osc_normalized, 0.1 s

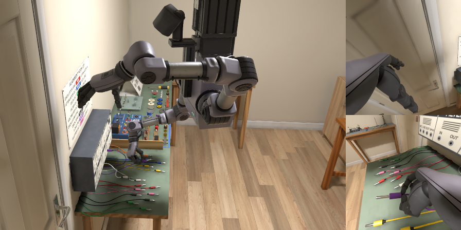R 266 -293 881, -54 34 -77, 73 64 -24, 0, tips 14 38 108, 21 51 109, 5 43 65, -12 41 58, -27 38 53. L 503 367 1621, 13 -18 -98, -98 15 -16, 96, tips 15 12 123, 26 -105 124, 5 -106 125, -16 -106 122, -40 -102 103. Base. Camera 527 1375 2103, -23 -86 -47, -97 23 4

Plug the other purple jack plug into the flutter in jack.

[-0.001, -0.019, 0.040, 0.025, 0.131, -0.192, 1.00, 0.000, 0.000, 0.000, 0.000, 0.000, 0.000, 0.000, 0.003, -0.006, 0.000, 0.000, 0.000, 0.000, 0.000, 0.000, 0.000, 0.000, 0.000, 0.000, 0.000, 0.000, -1.00, 0.000, 0.000, 0.000, 0.000, 0.000, 0.000, 0.000, 0.000, 0.000, 0.000, 0.000, 0.000, 0.000, 0.000, 0.000, 0.000, 0.000, 0.000]
